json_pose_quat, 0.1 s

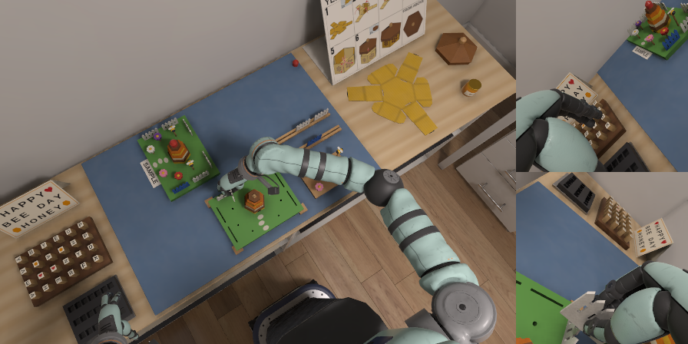R 580 -1 120, 1 6 -100, 29 95 6, 0, tips 13 35 104, 20 45 105, 6 46 105. L 419 353 251, 0 0 -100, -100 0 0, 81, tips 13 10 103, 18 -89 104, 3 -89 105. Base. Camera 304 80 1098, 27 -17 -95, -52 -85 0
{"right": {"position": [0.580, -0.001, 0.120], "rotation": [0.000, 0.149, 0.988, 0.028], "gripper": 0.000, "thumb": [0.013, 0.035, 0.104], "index": [0.020, 0.045, 0.105], "middle": [0.006, 0.046, 0.105]}, "left": {"position": [0.419, 0.353, 0.251], "rotation": [0.001, 0.708, -0.706, 0.000], "gripper": 0.081, "thumb": [0.013, 0.010, 0.103], "index": [0.018, -0.089, 0.104], "middle": [0.003, -0.089, 0.105]}, "base": [0.000, 0.000, 0.000]}

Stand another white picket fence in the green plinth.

{"right": {"position": [0.569, 0.030, 0.111], "rotation": [-0.001, 0.071, 0.997, 0.032], "thumb": [0.014, 0.047, 0.099], "index": [0.018, 0.038, 0.102], "middle": [0.005, 0.040, 0.102]}}
